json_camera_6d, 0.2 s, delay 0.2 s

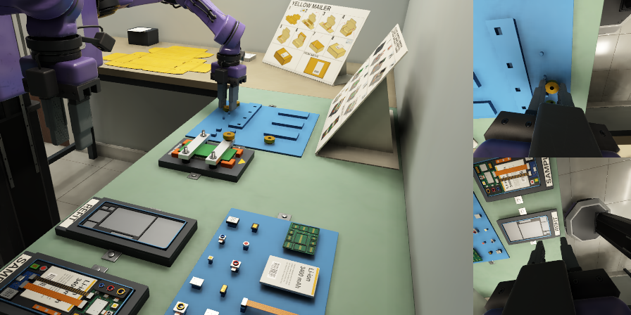R -254 -31 593, -4 89 46, -95 -18 27, 33. L -27 -159 1154, -4 89 46, -83 -28 48, 27. Base. Camera 411, 4 -89 -46
{"right": {"position": [-0.254, -0.031, 0.593], "rotation": [-0.319, 0.424, -0.848, -0.947, -0.177, 0.268], "gripper": 0.033}, "left": {"position": [-0.027, -0.159, 1.154], "rotation": [-0.558, 0.367, -0.744, -0.829, -0.285, 0.481], "gripper": 0.027}, "base": [0.000, 0.000, 0.000]}

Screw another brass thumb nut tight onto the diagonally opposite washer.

{"right": {"position": [-0.254, -0.031, 0.592], "rotation": [-0.319, 0.423, -0.848, -0.947, -0.177, 0.268], "gripper": 0.033}, "left": {"position": [-0.029, -0.197, 1.114], "rotation": [-0.399, 0.412, -0.819, -0.916, -0.213, 0.340], "gripper": 0.000}, "base": [0.000, 0.000, 0.000]}
